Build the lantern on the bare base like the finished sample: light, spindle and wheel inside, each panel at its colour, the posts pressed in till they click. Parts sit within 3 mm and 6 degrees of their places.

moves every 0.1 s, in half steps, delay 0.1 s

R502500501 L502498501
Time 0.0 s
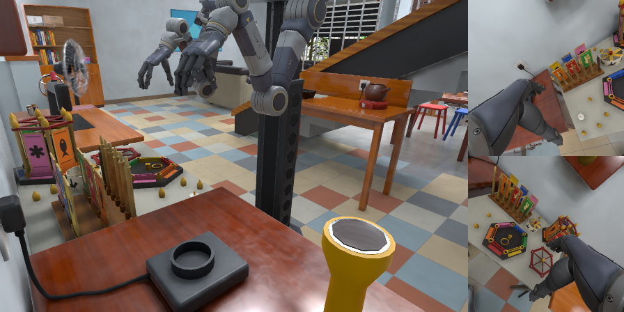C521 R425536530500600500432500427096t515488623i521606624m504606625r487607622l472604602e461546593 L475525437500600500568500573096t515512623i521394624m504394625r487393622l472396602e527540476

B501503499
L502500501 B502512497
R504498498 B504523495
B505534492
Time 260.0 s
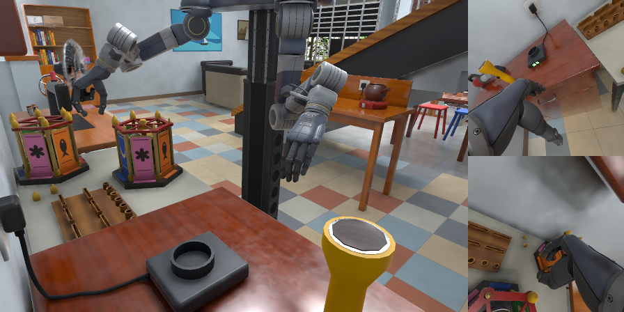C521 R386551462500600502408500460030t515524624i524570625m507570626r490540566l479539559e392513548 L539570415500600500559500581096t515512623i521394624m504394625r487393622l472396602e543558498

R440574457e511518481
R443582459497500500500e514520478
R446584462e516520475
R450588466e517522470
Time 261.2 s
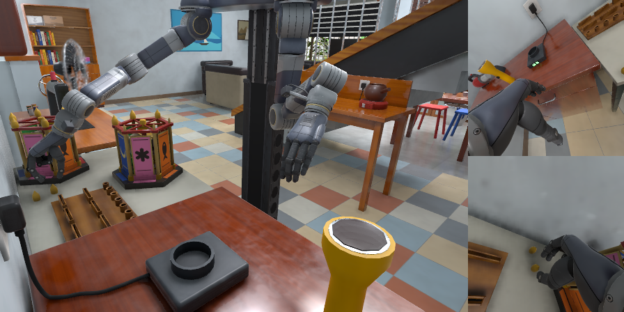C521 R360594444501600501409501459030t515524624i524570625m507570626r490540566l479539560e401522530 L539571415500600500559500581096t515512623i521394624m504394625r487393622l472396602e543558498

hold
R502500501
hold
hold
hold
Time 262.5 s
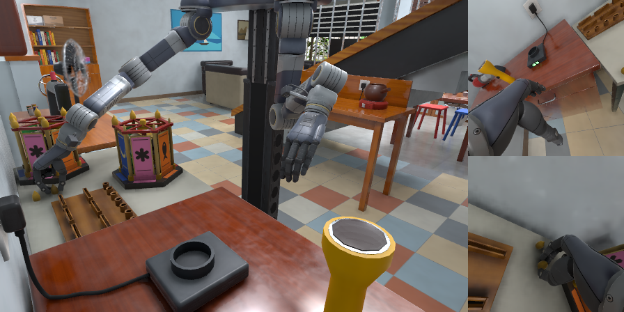C521 R360604444500600500409500459015t515531625i524561625m507560626r490540566l479539560e405525527 L539570415500600500559500581096t515512623i521394624m504394625r487393622l472396602e543558498

Ri500495500
Rt500505499i499499500m500496499
Rt501509498m500495499r500500498l500500498
Rt501508498r500500497
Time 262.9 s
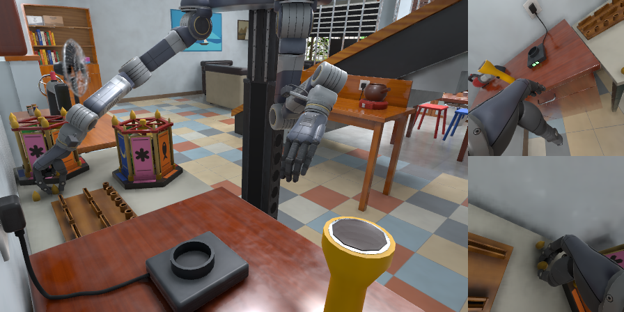C521 R360604444500600500409500459014t515530625i524559626m506559626r490540566l479539560e405525526 L539571415500600500559500581096t515512623i521394624m504394625r487393622l472396602e543558498

Ri500499499l500500497
R505488504i500498499r500500497
R510472506i500497499r500501498l500501498e486492514
R524450512e476490532
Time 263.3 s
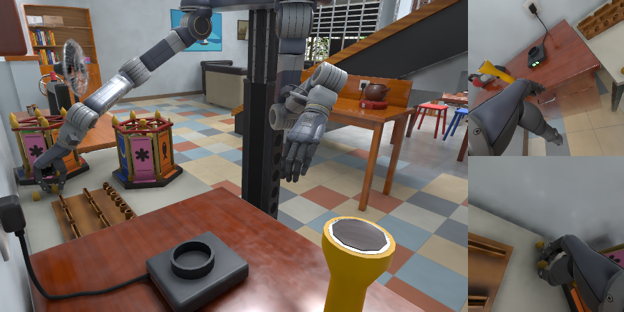C521 R361602444500600500409500459013t515532624i524561626m506558626r490540562l479539556e405525527 L539571415500600500559500581096t515512623i521394624m504394625r487393622l472396602e543558498

R540432518500496500500e474492546
R552420523500490500500r500501499l500500499e475492552
R555414525500486500500t500506499r500501498e476488550
R559414526501482498500i499496499l500501499e478486547
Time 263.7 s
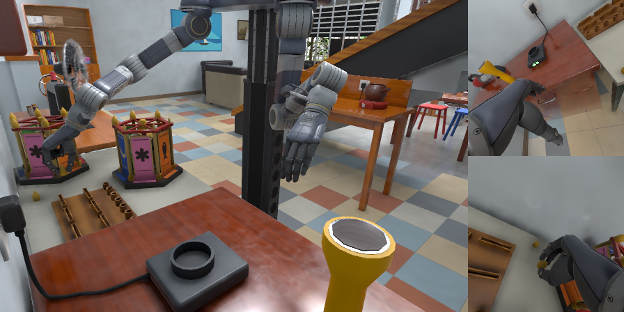C521 R370587448500600500411500455013t515532624i524561626m506558626r490541561l478540555e399523537 L539570415500600500559500581096t515512623i521394624m504394625r487393622l472396602e543558498

R562416526501480498500l501501499e481484541
R565418529501480498500t500507498m500496498e483482535
R568420531500480500500e486482532
R572426532500480500500e488482527
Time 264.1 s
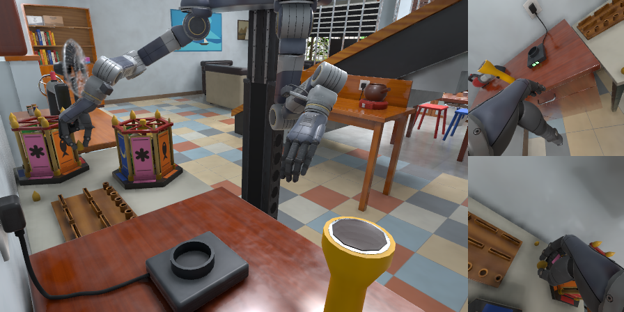C521 R385566455499600499419499441013t515532625i524561626m506558625r490542560l479541554e394519549 L539570415500600500559500581096t515512623i521394624m504394625r487393622l472396602e543558498

R575432535501480498500e490482521
R581440537501480498500e493486518
R585448538501480498500e494490513
R590458542501480498500e496492507
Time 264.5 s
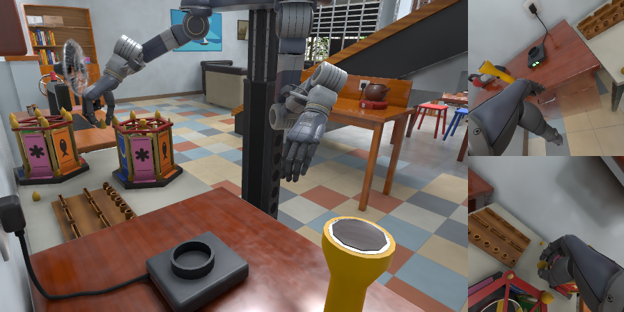C521 R403553463500600500429499430013t515532624i524560626m506558625r490542560l479541554e392516554 L539571415500600500559500581096t515512623i521394624m504394625r487393622l472396602e543558498

R593468545501480498500e498498506
R596480547501482498500e502504501
R596490547500486500500e506510492
R596500547500490500500e508514481
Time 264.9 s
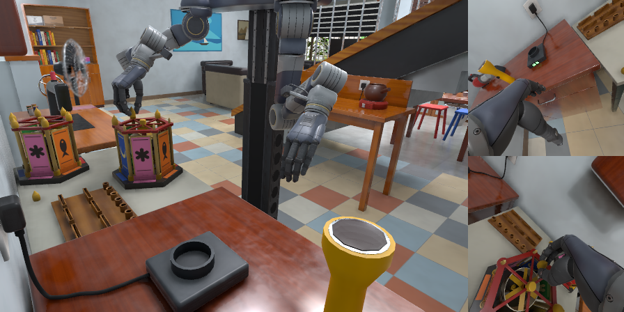C521 R423548473499600499439499421013t515532624i524560626m506558625r490542560l479541554e393517555 L539570415500600500559500581096t515512623i521394624m504394625r487393622l472396602e543558498

R592506546e512518468
R579508540501498498500
R562508532
R543506521
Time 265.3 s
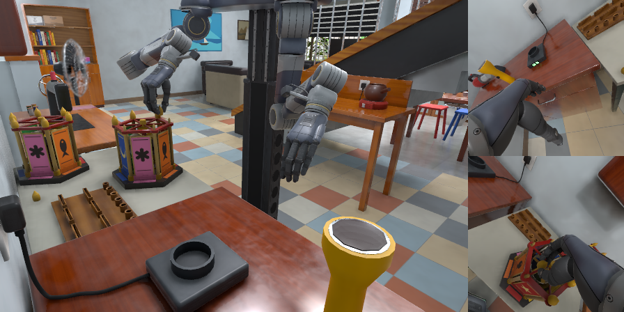C521 R441550482500600499441499420013t515532624i524560626m506558625r490542560l479541554e396521548 L539571415500600500559500581096t515512623i521394624m504394625r487393622l472396602e543558498

R525504514
R512504508
hold
hold
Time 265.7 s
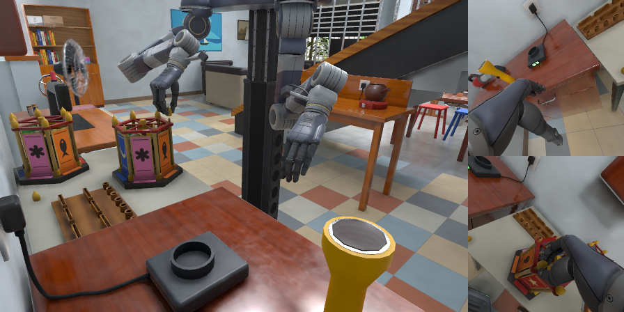C521 R444551483500600500441500420013t515532624i524560626m506558625r490542560l479541554e397523546 L539571415500600500559500581096t515512623i521394624m504394625r487393622l472396602e543558498

R502498501
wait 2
R500504503500500497500
R502508504498500496500
R502510504
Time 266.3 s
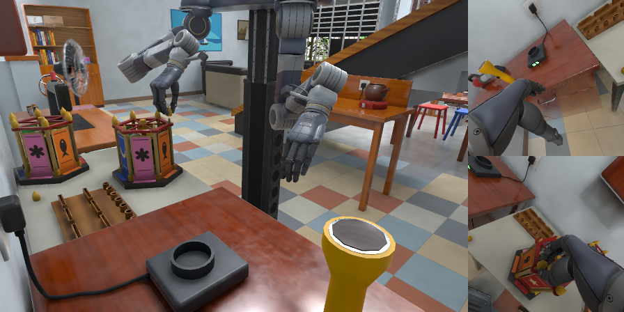C521 R444551484501600500441501420013t515532624i524560626m506558625r490542560l479541554e397523548 L539571415500600500559500581096t515512623i521394624m504394625r487393622l472396602e543558498

R500510503
R500512500
R500514500
R500516503e498498509
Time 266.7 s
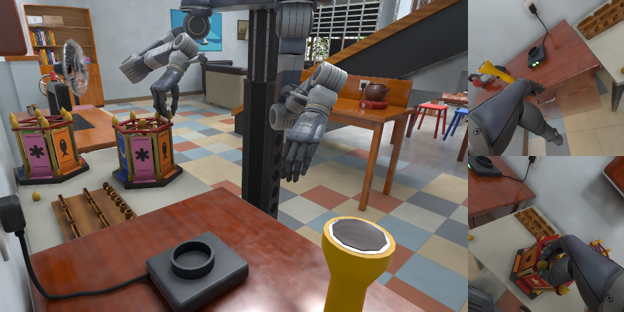C521 R444554483502600499441500419013t515532624i524560626m506558625r490542560l479541554e397524549 L539571415500600500559500581096t515512623i521394624m504394625r487393622l472396602e543558498

R502516501e496498507
R502510501
hold
hold
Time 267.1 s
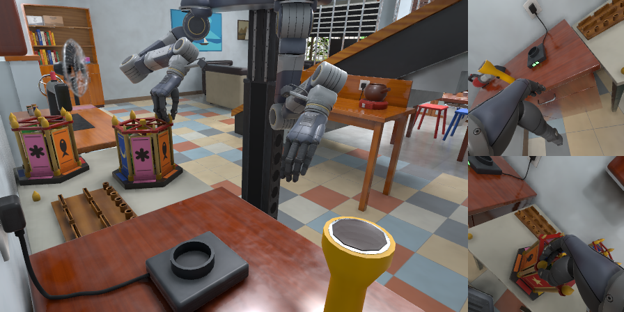C521 R444557484502600499441500420013t515531624i524560626m506558625r490542560l479541554e397524551 L539570415500600500559500581096t515512623i521394624m504394625r487393622l472396602e543558498

hold
hold
Rt500503499i500499499m500498499
R503502500t499500500i500499500m500499500
Rt500499500i500502500m500502500
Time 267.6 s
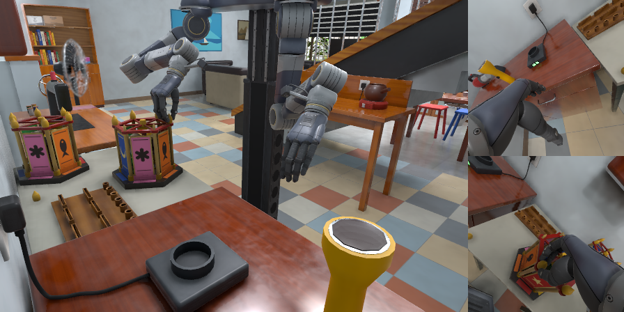C521 R444557484502600499441500420013t515531624i524560625m506558625r490542560l479541554e397524551 L539570415500600500559500581096t515512623i521394624m504394625r487393622l472396602e543558498

Rt500498500i500503500m500503500
Rt501496500i500505500m500504500
Rt501493500i500507500m500509500r500499502l500499501
Rt501496500r500498503l500498503
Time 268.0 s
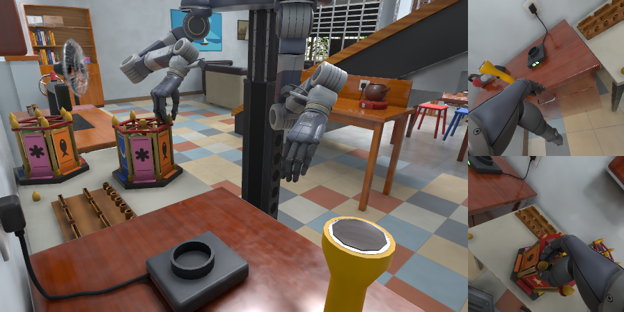C521 R444557483502600499441500419020t514528625i524564625m506562625r490542560l479541554e397524550 L539571415500600500559500581096t515512623i521394624m504394625r487393622l472396602e543558498

Rt500499500r500498503
R500496503t500501500r500499503l500499503
R500486503
R500474503r500500502l500500502
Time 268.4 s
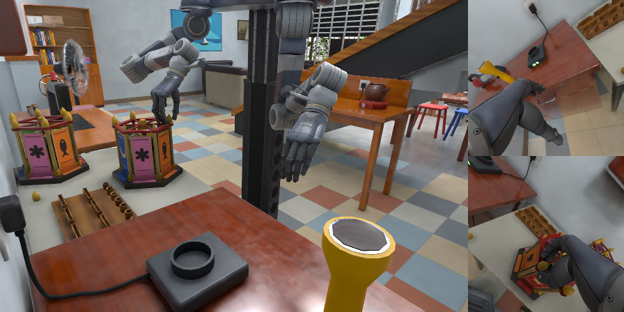C521 R444556484502600499441500420029t515525625i524568625m506569625r490540564l479539558e397524550 L539571415500600500559500581096t515512623i521394624m504394625r487393622l472396602e543558498

R502464501
R505462497t500499500i500501500m500501500r500500502
R519466484e506494447
R533474470e514494425
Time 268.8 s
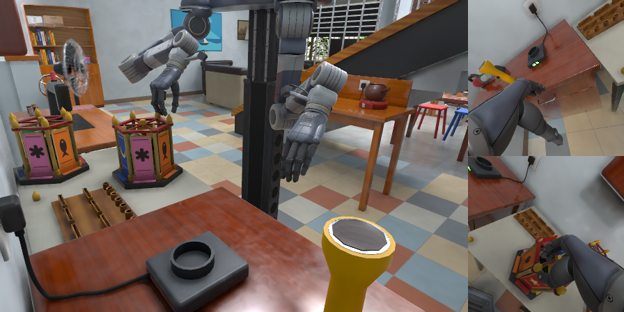C521 R445549483502600499441500420029t515525625i524569625m506569625r491540566l478539559e397523543 L539570415500600500559500581096t515512623i521394624m504394625r487393622l472396602e543558498

R547490456e527500413
R558510447e538506412
R562532442e543510424
R562548442e546512439
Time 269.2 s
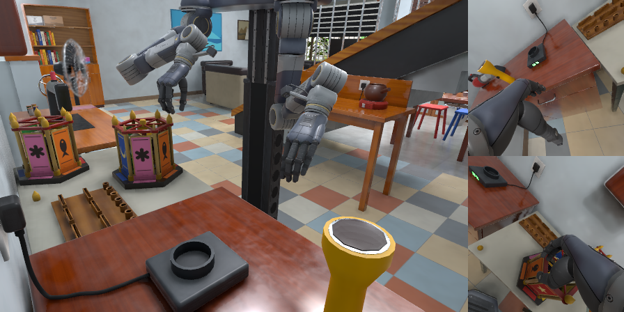C521 R454548474502600499441501420030t515524625i524569625m506570625r491540566l478539559e403523528 L539571415500600500559500581096t515512623i521394624m504394625r487393622l472396602e543558498

R558560447e547516454
R554568452499500502500e545518462
R552572455e544518467
R549574455499498502500e545518472
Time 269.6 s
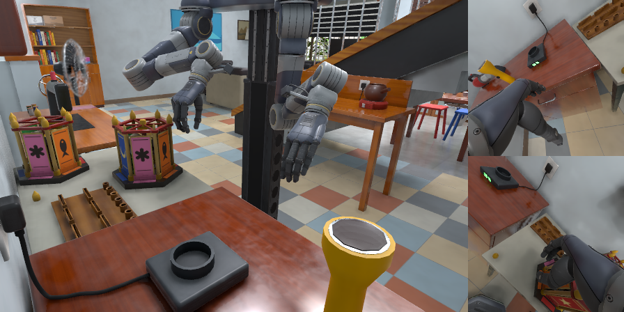C521 R467561461501600500440501420030t515524625i524569625m506570625r491540566l478539559e413526516 L539571415500600500559500581096t515512623i521394624m504394625r487393622l472396602e543558498

R545576457e546518476
R545578459e547516479
R544578461e549516479
R539574463e548514480
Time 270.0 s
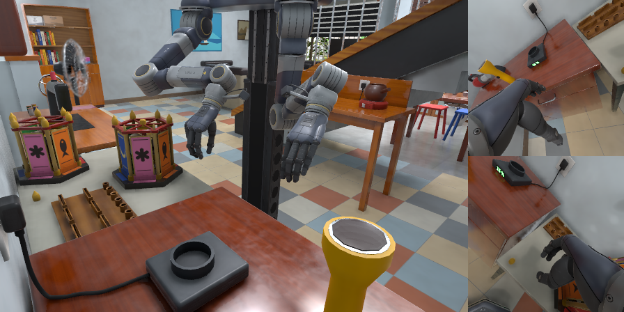C521 R479580450500600500441500419030t515524625i524569625m506570625r491540566l478539559e427531508 L539571415500600500559500581096t515512623i521394624m504394625r487393622l472396602e543558498

R533562467e543510484
R526546475e536506486
R517530483
R509518492
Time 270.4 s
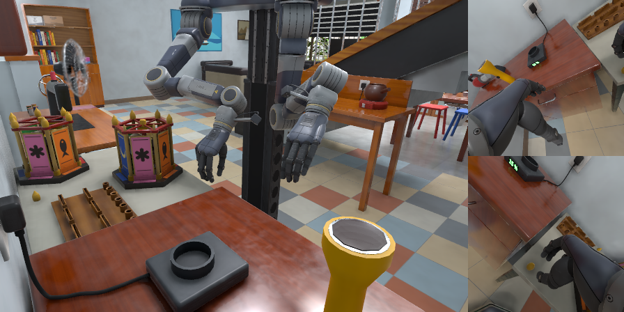C521 R486593443500600500441500419030t515524625i524569625m506570625r491540566l478539559e435532505 L539571415500600500559500581096t515512623i521394624m504394625r487393622l472396602e543558498

R504506498
R502500501
R499498502500500500500
hold
hold
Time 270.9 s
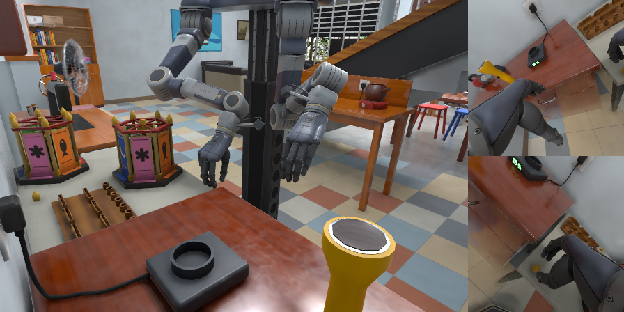C521 R487594442500600500441500419030t515524625i524569625m506570625r491540566l478539559e436532505 L539571415500600500559500581096t515512623i521394624m504394625r487393622l472396602e543558498

R499502502
R499512502
R499526504t500506500i500495500m500496500
R499534504m500495500
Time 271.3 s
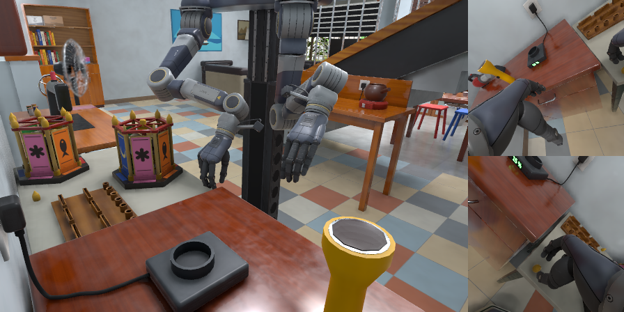C521 R487597442500600500441500419029t515525625i524569625m506569625r491540566l478539559e437533505 L539571415500600500559500581096t515512623i521394624m504394625r487393622l472396602e543558498

R499536504t500506500i500495500m500495500
R499528502t500505500i500494500m500495500
R500518503t500505500i500495500m500495500
R500508503t500505500i500494500m500495500
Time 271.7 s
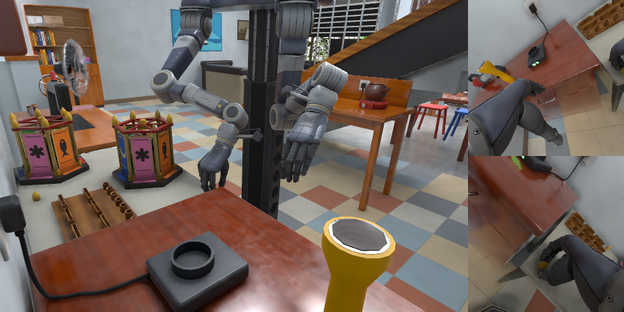C521 R487604442500600500441500419015t515532625i524561626m506563626r491540566l478539559e438535507 L539571415500600500559500581096t515512623i521394624m504394625r487393622l472396602e543558498

Rt500500499i500494500m500499500
Rt500505498i499498499m500498499r500501499
Rt501508497m500497498r500500497l501501498
Rt501508498m500498499
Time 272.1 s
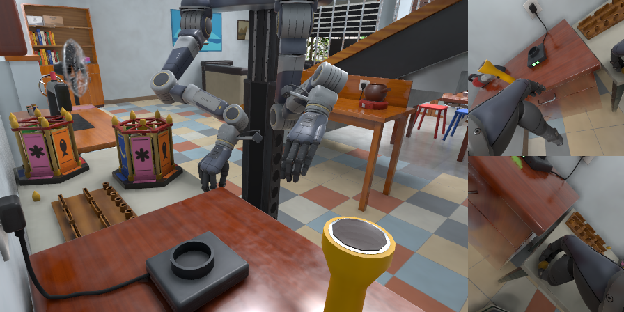C521 R487604442500600500441500419013t515532624i524560626m506562626r491540565l479539559e438535507 L539571415500600500559500581096t515512623i521394624m504394625r487393622l472396602e543558498

Rt501505499r500500497l501500497
Rl500500498
R495490503i500497499r499501498
R488478505l500501499e482492500
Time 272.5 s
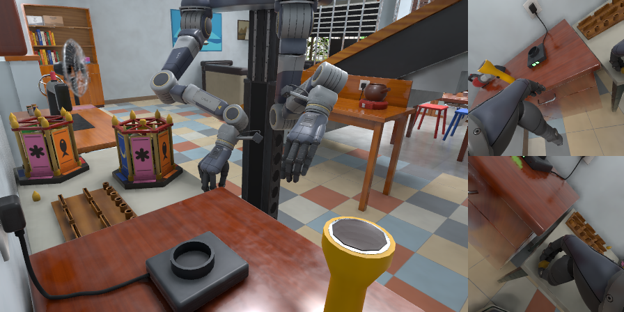C521 R486604442500600500441500419014t515533624i524560625m506562626r490540562l479539556e438535507 L539571415500600500559500581096t515512623i521394624m504394625r487393622l472396602e543558498

R468464510e464488506
R450450513
R434436513
R426428513t500505499m500497499r500501499l500500499
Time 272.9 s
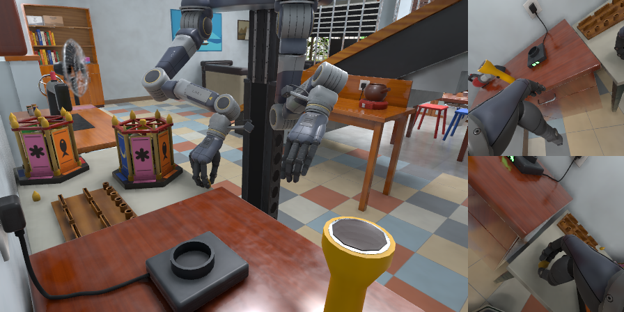C521 R476593444500600500441500419013t515533624i524560625m506562626r490541561l479540555e427533511 L539571415500600500559500581096t515512623i521394624m504394625r487393622l472396602e543558498

R425424515t500506499e434474528
R426422513r500501498e437468525
R424422512e441468529
R424424512m500496498e446468533
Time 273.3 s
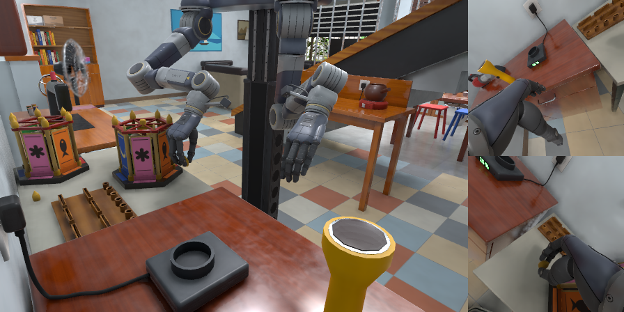C521 R459576447500600499441500419013t515533625i524560625m507562626r490542560l478540554e413527518 L539571415500600500559500581096t515512623i521394624m504394625r487393622l472396602e543558498

R423426513e447466534
R422428515
R419432518
R417436521
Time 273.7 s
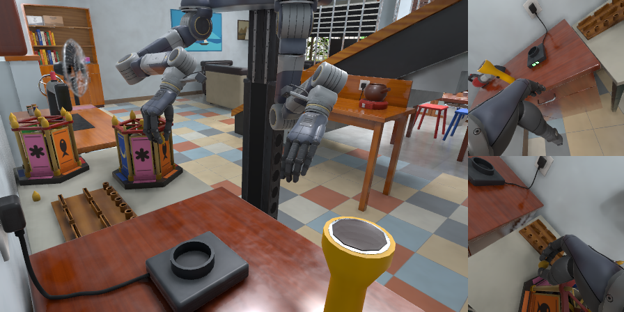C521 R441560450500600500441500419013t515533625i524560625m507562625r490542560l478540554e401520527 L539571415500600500559500581096t515512623i521394624m504394625r487393622l472396602e543558498

R413444526e459470557
R412456530e463472566
R422474531e474482565
R437490531e482492558
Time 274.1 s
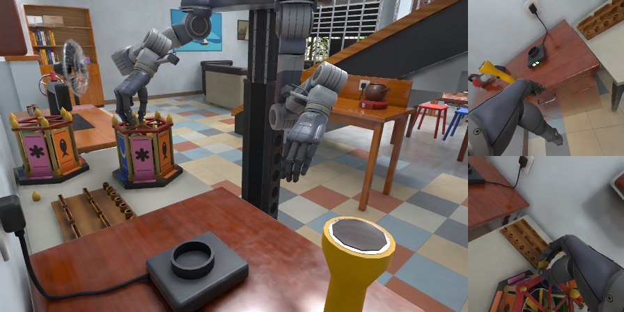C521 R422550456500600500441500419013t515533625i524560625m507562625r490542560l478540554e393515541 L539570415500600500559500581096t515512623i521394624m504394625r487393622l472396602e543558498

R457498523
R477504515
R491504508
hold
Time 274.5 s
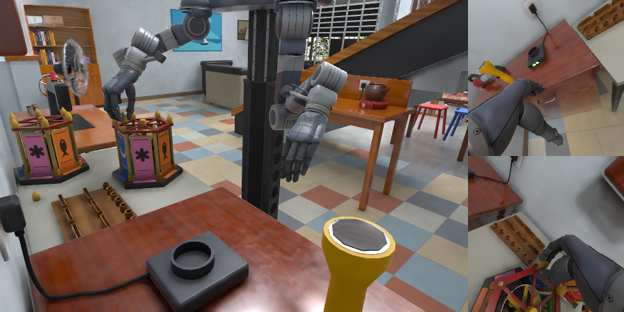C521 R416551459500600500441500419013t515533625i524560625m507562625r490542560l478540554e392515548 L539570415500600500559500581096t515512623i521394624m504394625r487393622l472396602e543559498

hold
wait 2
R502502501
R500508503
R500510503
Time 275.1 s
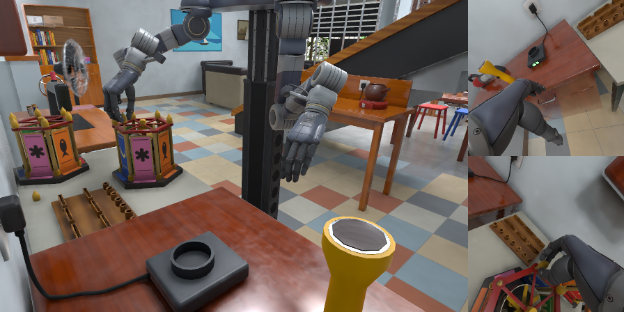C521 R416551459500600500441500419013t515533625i524560625m507562625r490542560l478540554e392515549 L539570415500600500559500581096t515512623i521394624m504394625r487393622l472396602e543559498

R502510501
R502512501
R502514501
R502514501
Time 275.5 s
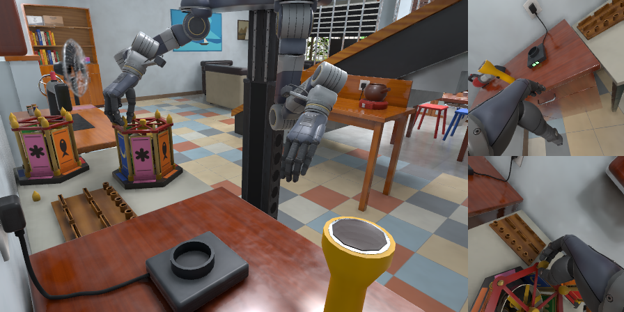C521 R416554459500600500441500419013t515533625i524560625m507562625r490542560l478540554e393517549 L539571415500600500559500581096t515512623i521394624m504394625r487393622l472396602e543559498

R502514501
R500508503
R500502503
hold
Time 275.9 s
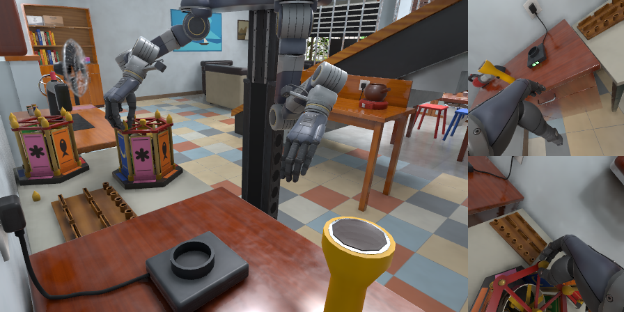C521 R416557459500600500441500419013t515533625i524560625m507562625r490542560l478540554e393518550 L539571415500600500559500581096t515512623i521394624m504394625r487393622l472396602e543559498

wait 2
R502500501t500503499i500499500m500499500
R502502501t500501500i500499500m500499500
Rt500498500i500502500m500501500
Rt500497500i500503500m500503500
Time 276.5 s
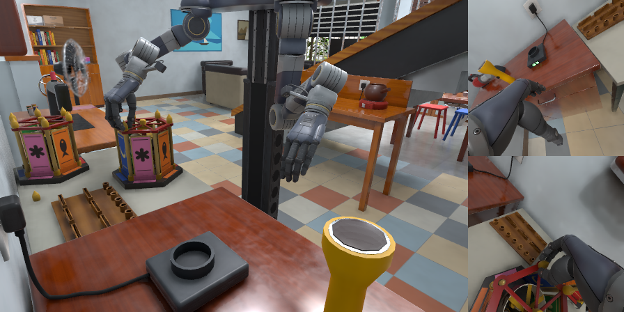C521 R416557459500600500441500419015t515532625i525560625m507562626r490542560l478540554e394518550 L539571415500600500559500581096t515512623i521394624m504394625r487393622l472396602e543559498

Rt500496500i500505500m500504500
Rt500494500i500506500m500506500r500499502l500500501
Rm500504500r500498503l500500502
Ri499503500r500498503
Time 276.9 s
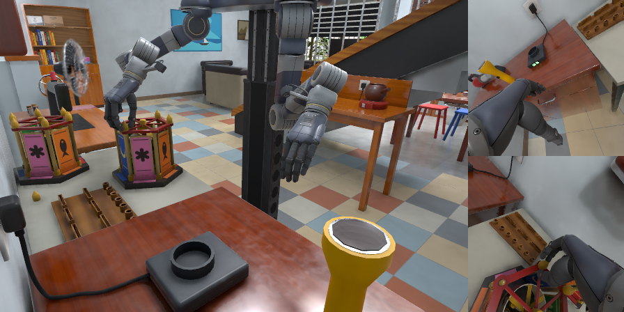C521 R416557459500600500441500419026t515526625i525567625m507568625r490541561l478540555e394518550 L539571415500600500559500581096t515512623i521394624m504394625r487393622l472396602e543559498

R502496501r500499503l500500502
R502486501
R502474501r500500502l500500502
R499464502r500500502e492478491
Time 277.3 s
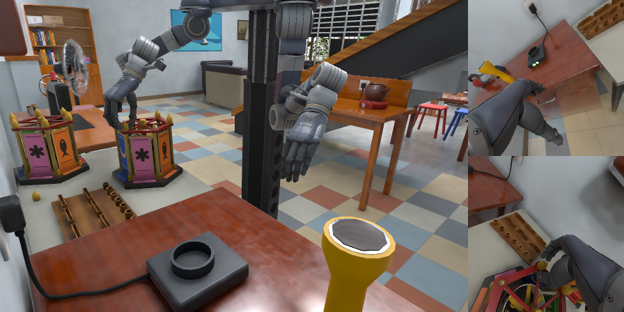C521 R416554459500600500441500419028t515525625i524568625m507569625r490540564l478540557e393517549 L539571415500600500559500581096t515512623i521394624m504394625r487393622l472396602e543559498

R496458499t500499500i500502500m500501500e489474491
R478456492500504500500r500501501l501500501e491476489
R460462485498508499500e491482495
R444474479497514495500l501499501e494488498
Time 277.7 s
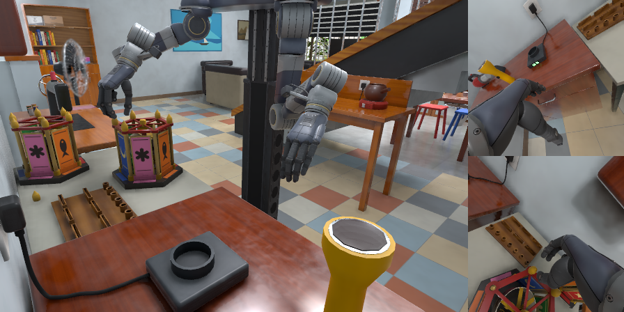C521 R411546457501600499439500421030t515524625i524570625m507569625r490540566l479540559e391512547 L539571415500600500559500581096t515512623i521394624m504394625r487393622l472396602e543558498

R433488474494520492500e498496499
R424510472491526492500e504510501
R418532470489530491500e508520499
R422550471488532490500e513528498
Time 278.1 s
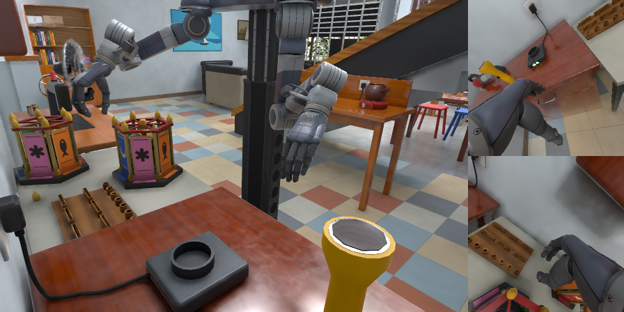C521 R394548451507599493425501434030t515524625i524570625m507570625r490540566l479539559e392513547 L539571415500600500559500581096t515512623i521394624m504394625r487393622l472396602e543558498

R425560474486534491500e515532494
R431566476485534493500e519534490
R436570477485532493500e522534487
R440574478484532494500e523534483
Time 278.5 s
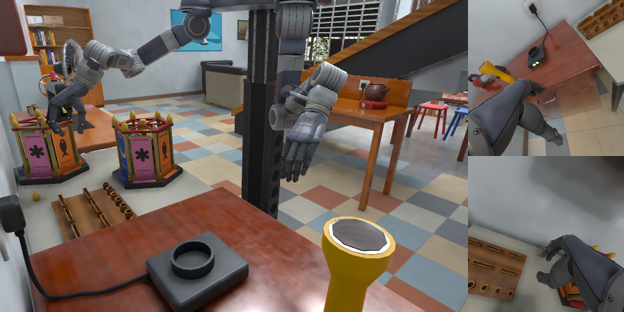C521 R378562444511597481411501455031t515524625i524570625m507570625r490540566l479539559e396520545 L539570415500600500559500581096t515512623i521394624m504394625r487393622l472396602e543558498

R443576478484534497500e525532477
R443576478484534497500e525528471
R444576479484532497500e524522465
R450572481486530498500e522516461
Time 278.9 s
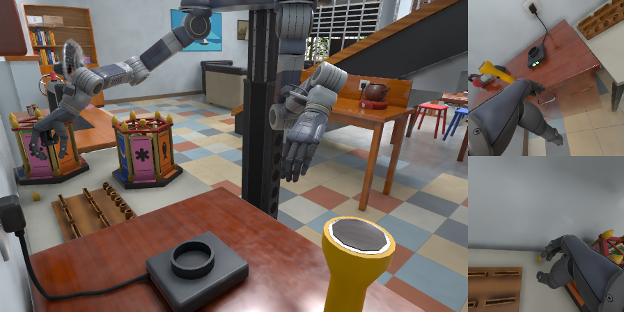C521 R365579439508594467402501478031t515524625i524570625m507570625r490540566l479539559e401526539 L539571415500600500559500581096t515512623i521394624m504394625r487393622l472396602e543558498

R455562482487526500500
R460554485492518501500
R468544486494510500500
R475530489496506502500
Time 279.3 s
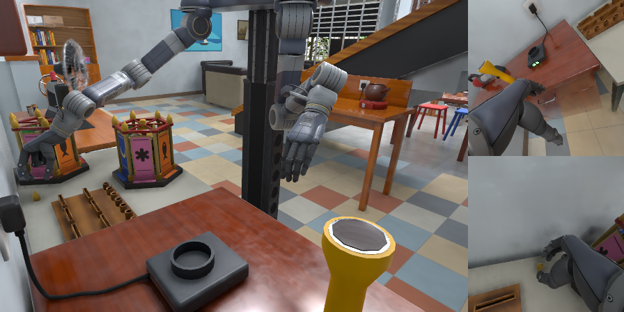C521 R355592435504592461400501492031t515524625i524570625m507570625r490540566l479539559e405527530 L539570415500600500559500581096t515512623i521394624m504394625r487393622l472396602e543558498

R485518496
R496508499
hold
hold
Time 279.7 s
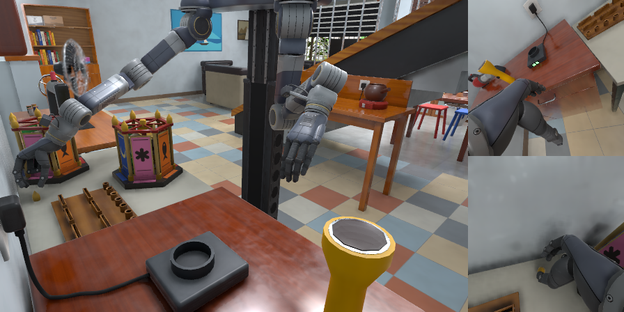C521 R353595434503591460400500494031t515524625i524570625m507570625r490540566l479539559e406527527 L539570415500600500559500581096t515512623i521394624m504394625r487393622l472396602e543558498

hold
hold
R503512503
R504526501t500506500i500496500m500495500
R504534501t500507500i500495500
